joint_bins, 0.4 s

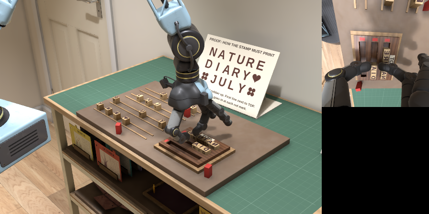R joints 35 30 -6 125 11 22 -33, 467 -341 64, 4 -2 -100, 96 -29 5, 16, tips 0 -23 158, 30 116 164, 0 17 160, -30 115 165. Torso joints 540. Camera -443 -854 695, 74 49 -46, 53 -84 -5

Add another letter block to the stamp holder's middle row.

88 122 124 139 129 123 163 47 128 128 128 128 131 126 128 130 128 128 131 125 128
